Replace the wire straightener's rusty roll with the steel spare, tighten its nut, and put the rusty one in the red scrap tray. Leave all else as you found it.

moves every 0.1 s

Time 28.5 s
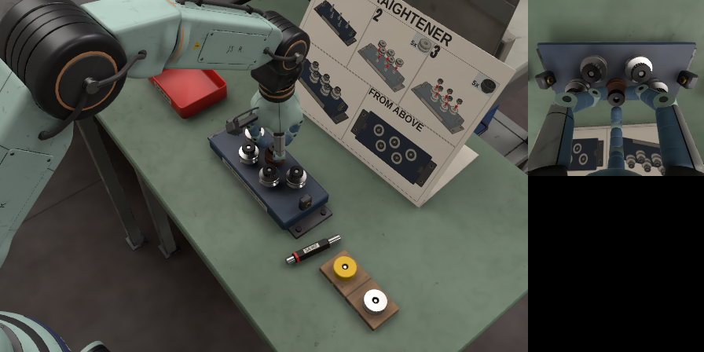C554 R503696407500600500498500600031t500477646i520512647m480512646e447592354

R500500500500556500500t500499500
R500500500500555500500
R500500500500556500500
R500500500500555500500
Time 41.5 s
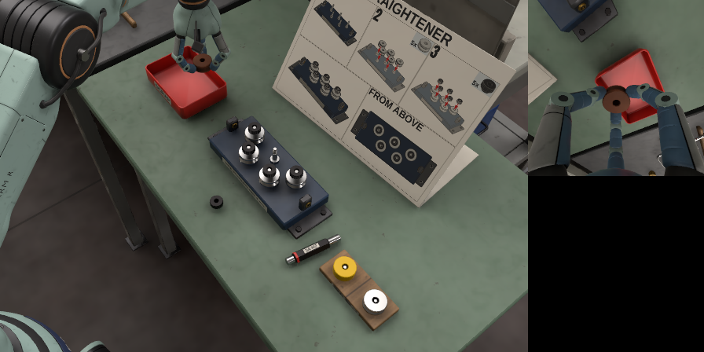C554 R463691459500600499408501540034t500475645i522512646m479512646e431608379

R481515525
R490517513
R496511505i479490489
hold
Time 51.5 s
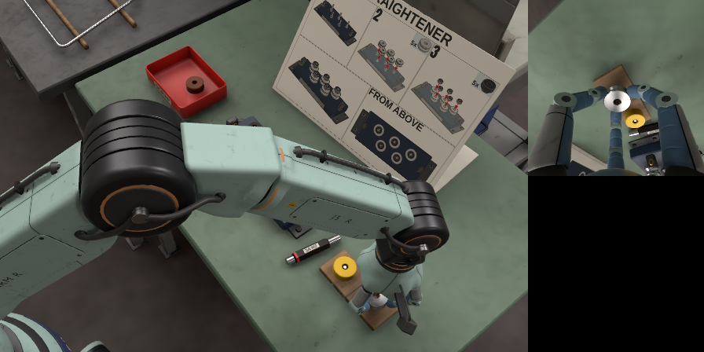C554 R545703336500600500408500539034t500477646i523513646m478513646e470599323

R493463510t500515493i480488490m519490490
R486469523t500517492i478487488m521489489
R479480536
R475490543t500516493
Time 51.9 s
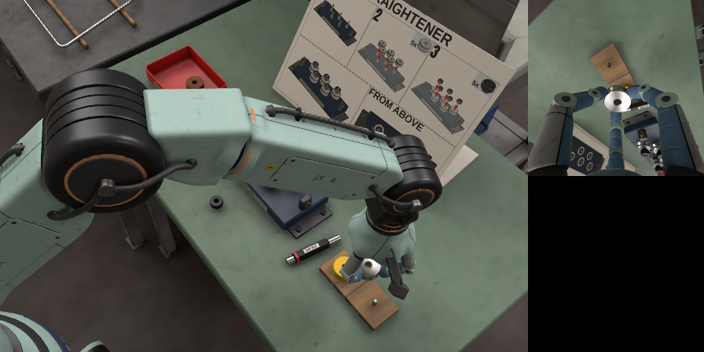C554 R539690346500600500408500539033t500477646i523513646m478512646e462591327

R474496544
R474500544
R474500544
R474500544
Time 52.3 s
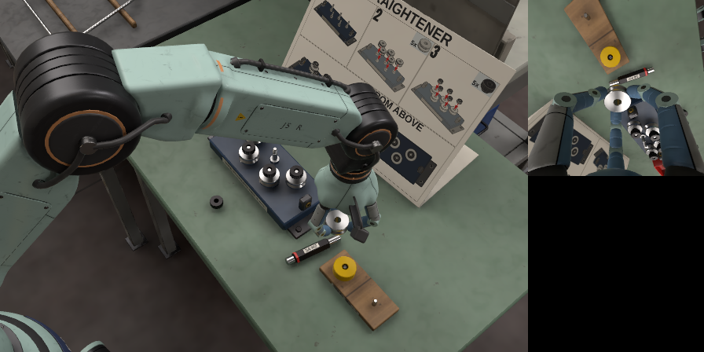C554 R529690363500600500408500539033t500477646i523513646m478512646e456588335

R473500544
R473499544
R474499543500501500500
R473500544
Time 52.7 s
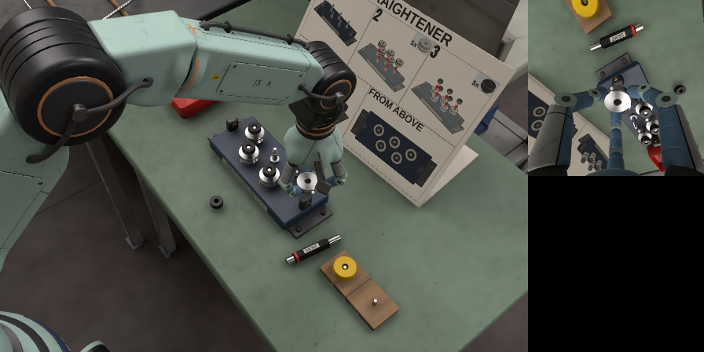C554 R516689384500600500408501540033t500477646i523513646m478512646e450587342

R474500544
R475501542
R478503537
R484507527
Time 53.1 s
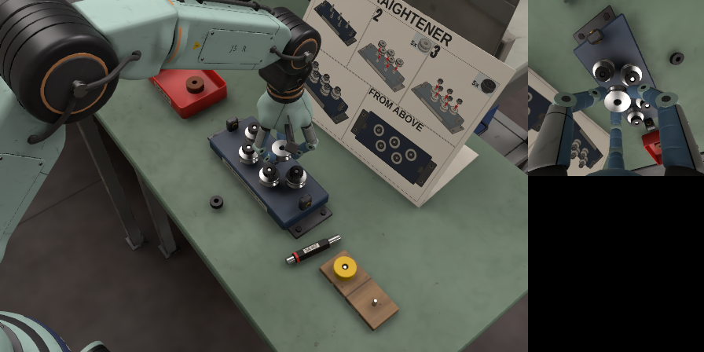C554 R505690402500600499408501540033t500477646i523513646m478512646e447589350

R490510517
R495507508
hold
hold
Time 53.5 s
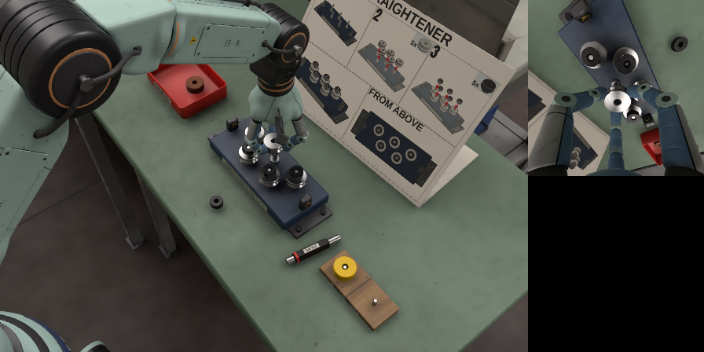C554 R503693407500600500408500540033t500477646i523513646m478512646e446591353

hold
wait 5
R501501500
R502503500
R502506500
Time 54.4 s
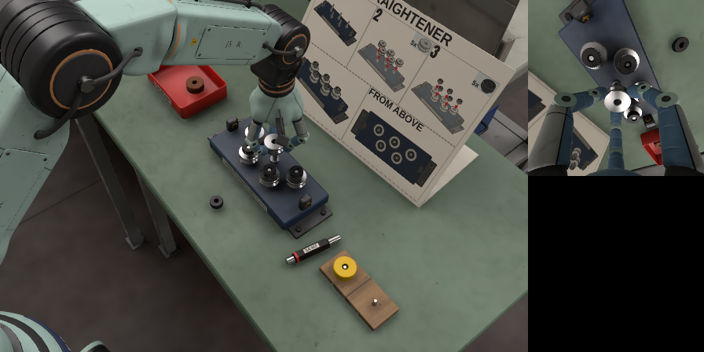C554 R503694407500600500408500540033t500477646i523513646m478512646e447591353

R501508500m522490489
R500509500
R500509500
R500510500
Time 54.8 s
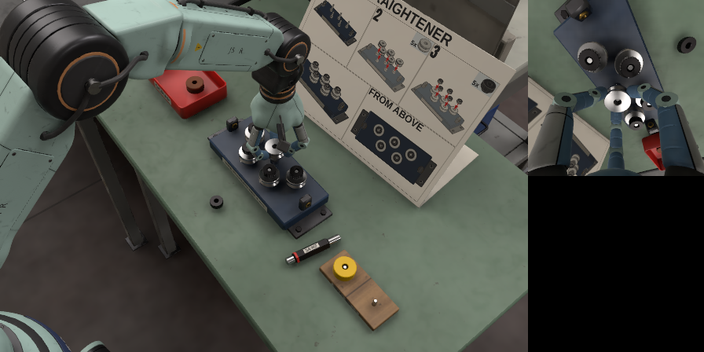C554 R503698407500600500408500540033t500477646i523513646m479513646e448593354

R500510500
R500510500i477488488
R500508500
R500505500
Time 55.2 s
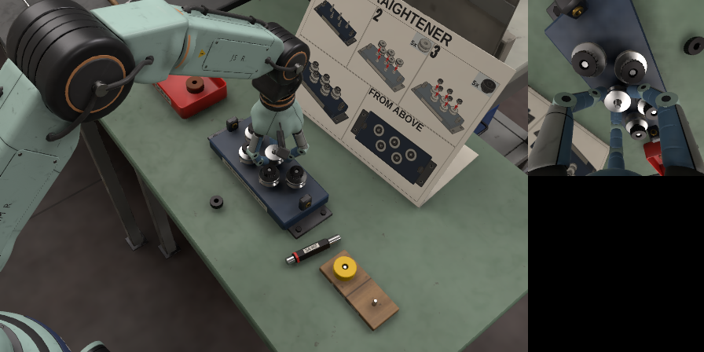C554 R503702407500600500408500540033t500477646i523513646m479513646e449595355

R500503500
hold
R500502500
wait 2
Rt500508497i488494495m511495496
Rt500501500i499500500m501500500
Rt500498500i502501500m498501500
R500503500t500496500i503502500m497502500
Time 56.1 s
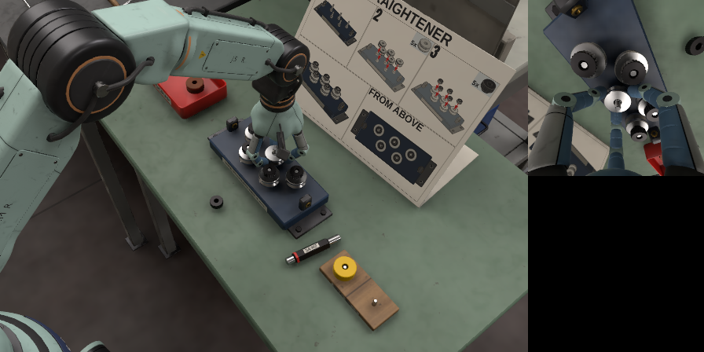C554 R503702407500600500408500540037t500476647i525514647m477514646e449595355

Rt500492500i505503500m495503500
Rt500492500m494503500
Rt500495500i502501500m497501500
hold
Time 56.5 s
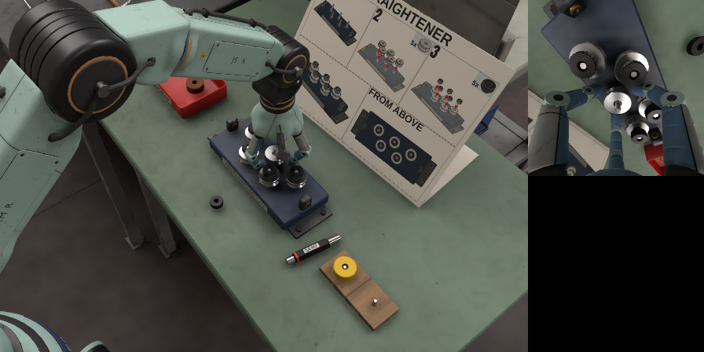C554 R503703407500600500408500540050t500467646i529517647m472516646e449595355

hold
hold
R500493500
R500485500
R500478500
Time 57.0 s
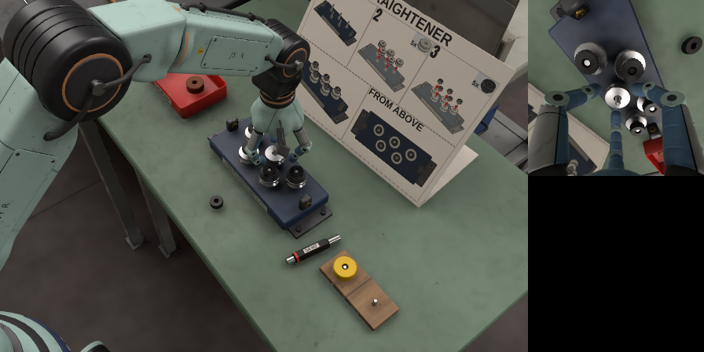C554 R503699407500600500408500540050t500467646i529517647m472516646e448594354

R497475498500499500500t500504500i496498500m503498500
R486476490500495500500t500504499i495497499m504497499
R474482481500490500500t500503500i497498500m503498500
R465490474500487500500t500505499i493496498m507496499
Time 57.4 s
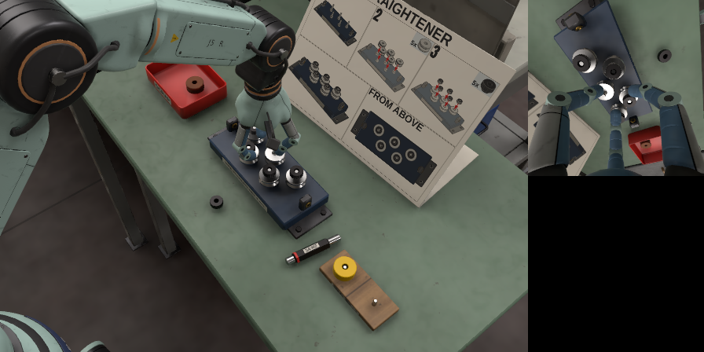C554 R497691402501600500406501533042t500471646i525514646m475514646e442585349

R461497471500487501500t500499500i500500501m499501500
R459503470499487501500t500506498i492495497m507496497
R461509471499487501500t500499501i502501501m498502501
R469520477499487500500t500499501
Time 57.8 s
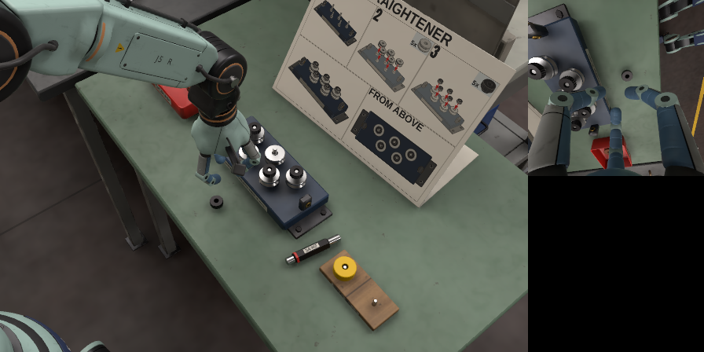C554 R478692388501600500401500511034t500474646i521512645m478513645e432574341

R480529485500488500500
R490529493500488501500m498501501
R497523498500488501500
R500513500500492500500
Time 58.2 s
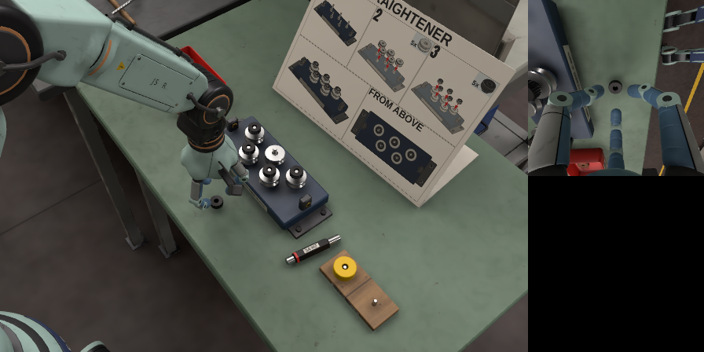C554 R474704385500600500400500493040t500472646i524514647m476514647e433576343

hold
hold
hold
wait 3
R500506500
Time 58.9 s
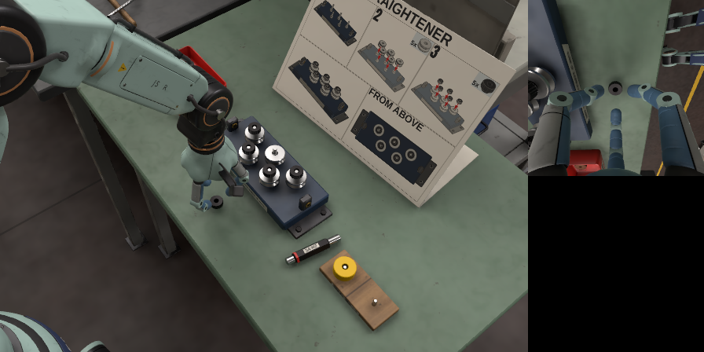C554 R475704385500600500400500492040t500472646i524514647m476514647e434576343

R500512501
R500516501
R500515501
R500512500
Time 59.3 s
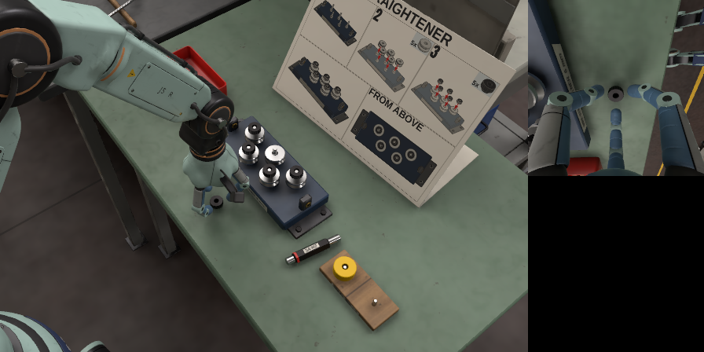C554 R475710386500600500400500492040t500472646i524514647m476514647e436579346

R500509500
hold
R500501500
Rt500506500i495497500m505497500
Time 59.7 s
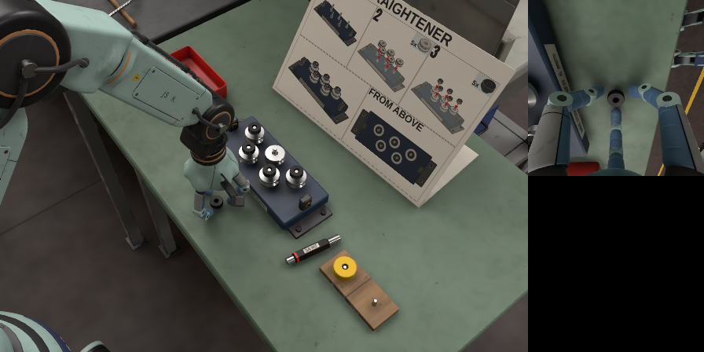C554 R475712386500600500400500492040t500472646i524514647m476514647e437580347

Rt500512500i490494500m510494500
Rt500512500i490494500m511494500
Rt500503499i496498498m504497498
Rt500504497i493496496m506496496
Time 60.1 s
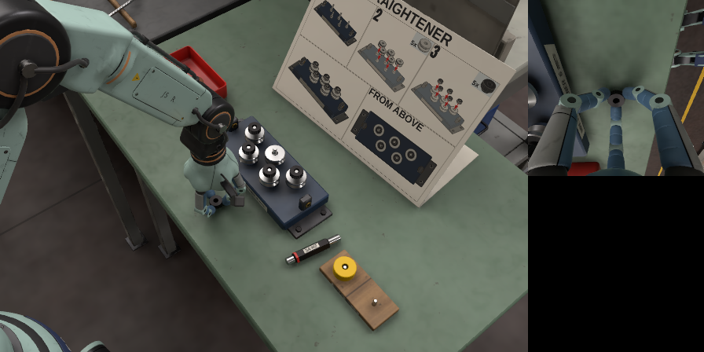C554 R475712386500600500400500492022t500481647i517510647m484510647e437580347

Rt500506496i491495494m507495495
Ri492495496m507497497
hold
Ri493495497m507497497
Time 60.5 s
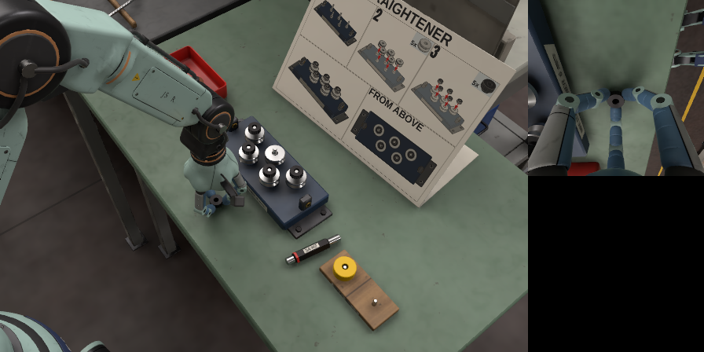C554 R475712386500600500400500492020t500482646i516509645m484509645e437580347

Rm507496497
Ri493494497
R500498500
R500490500
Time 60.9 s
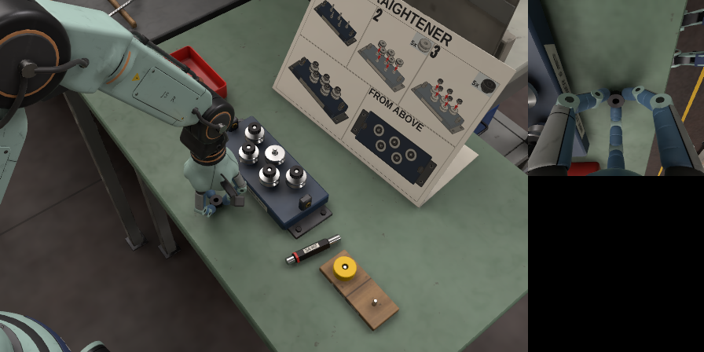C554 R475712386500600500400500492020t500482646i516509646m485509645e437580347

R500480500500499500500
R501467500500495500500
R504459502499490500500
R514459511499487500500
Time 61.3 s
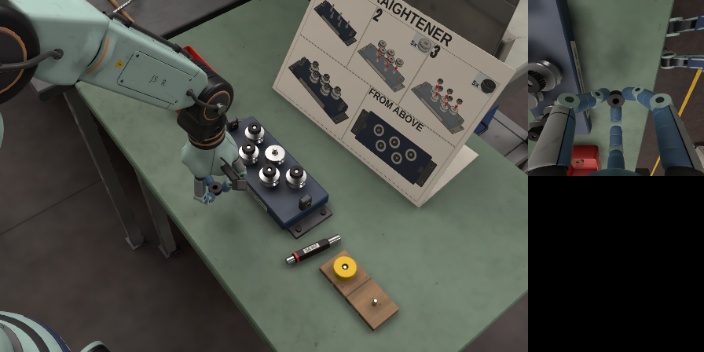C554 R475699386500600500401501485020t500482646i516509646m485509645e432575341

R526467520500487501500t500507497i491494495m507495497
R536481527500487501500
R541494531500487500500
R541500531500487500500
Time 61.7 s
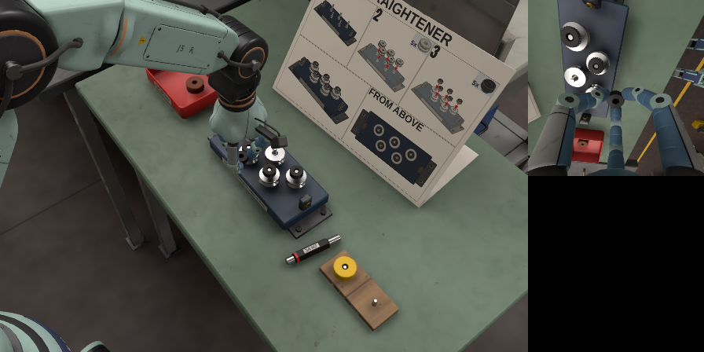C554 R487689395500600500405500468020t500482646i516509646m485509646e437580345

R537503527500487500500
R527507519501487499500
R517510513501488499500
R508507507501493499500
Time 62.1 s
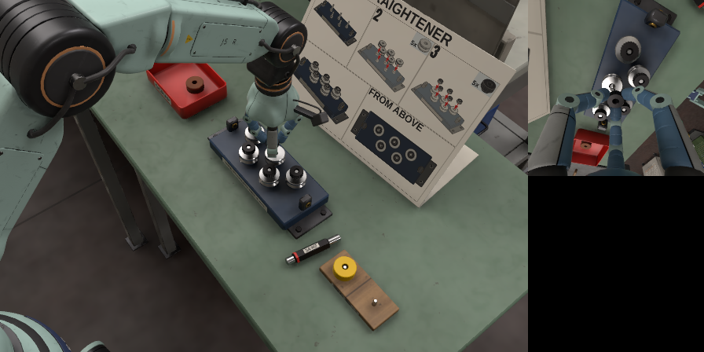C554 R502692406499600500415499448020t500482646i516509646m484509646e446590352

hold
hold
R500500499500500500500
Ri492493496
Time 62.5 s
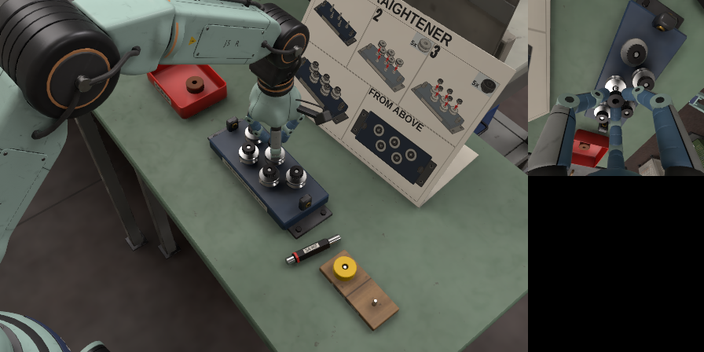C554 R502693407500600500416500446020t500482646i516509646m484509646e446591353

R500500500
hold
hold
hold
R500501500
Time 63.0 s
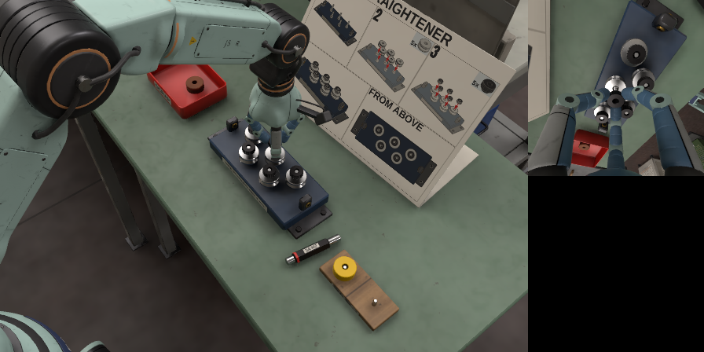C554 R502693407500600500416500447020t500482646i516509646m485509646e446591353

R500502500
R500504500
R500504500
R500504500
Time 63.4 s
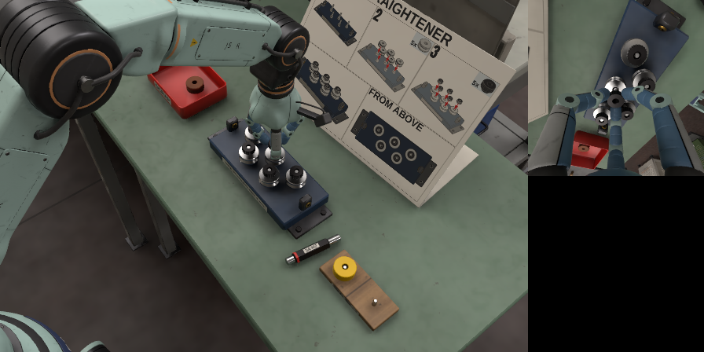C554 R502694407500600500415500447020t500482646i516509646m485509646e447591353

R500504500
R500503500
hold
hold
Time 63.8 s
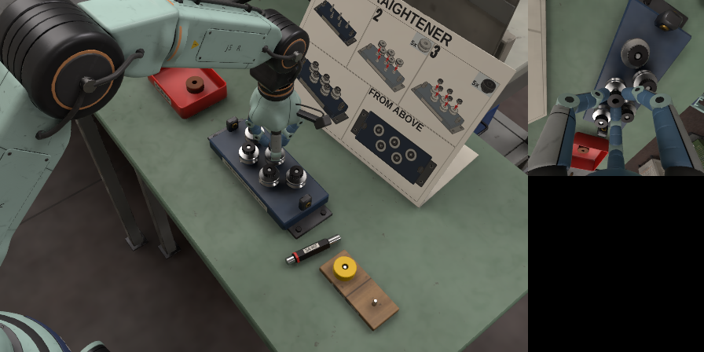C554 R502695407500600500415500447020t500482646i516509646m485509646e447592353

R500502501t500508497i491492495m508495496
R500504501500504500500
R500503500500523500500i490492495
R500501500500544500500t500509496m508494496
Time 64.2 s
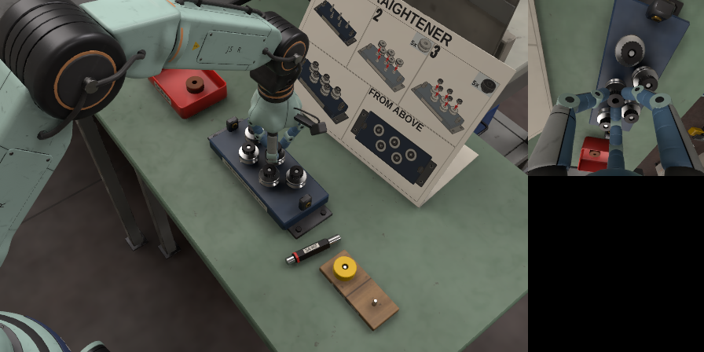C554 R502697407500600500409500460020t500481646i516508646m485509646e447592354

R500500500500553500500
R500500500500554500500
R500500500500555500500
R500500500500556500500
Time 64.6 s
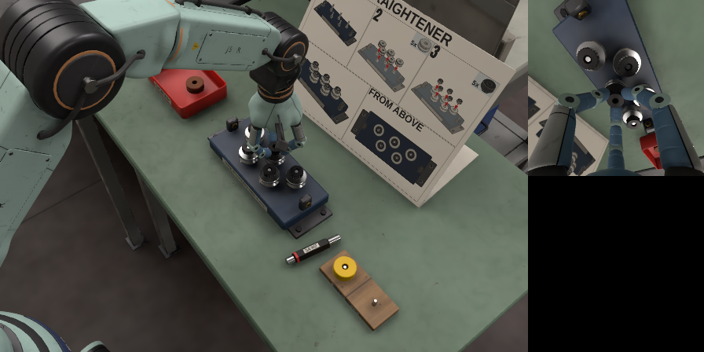C554 R502697407500600500412500548020t500481646i516508646m485509646e447592353

R500500500500556500500
R500499499500556500500
R500499499500555501500
R500499500500555501500
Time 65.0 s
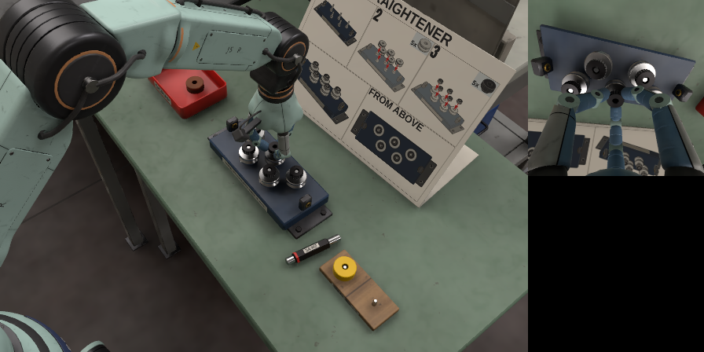C554 R503697407500600500467500594020t500481646i516508646m485509646e447592353

R499499500500555500500
R499499499500555500500
R499499499500556500500
R499500500500556500500
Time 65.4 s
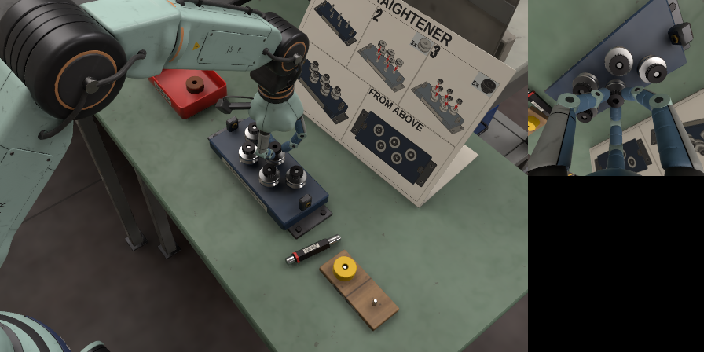C554 R503697407500600500547500588020t500482646i516508646m485509646e447592354

R499499500500556500500
R499499500500556501500
R499500500500556501500m508493495
R499499500500556500500
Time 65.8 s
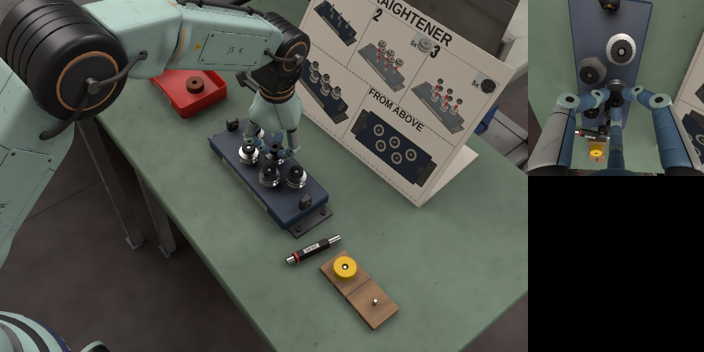C554 R503697407500600500599500513020t500482646i516508646m485509646e447592354

R499499501500555500500
R499500501500555500500
R499499501500555500500
R499499501500555500500
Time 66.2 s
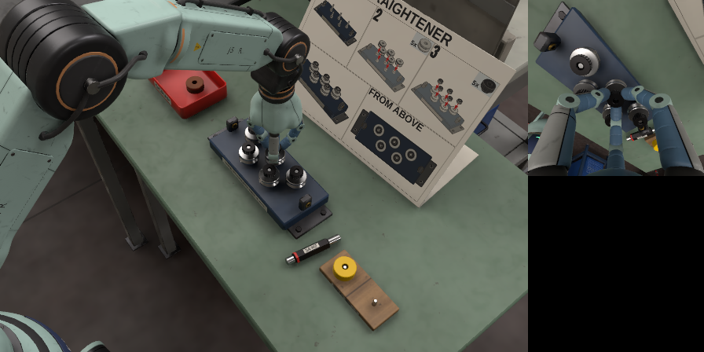C554 R503697406500600500577500436020t500482646i516508646m485509646e447592354

R499500501500556500500
R499499501500556499500
R500499501500556499500m507492496
R500499501500556500500
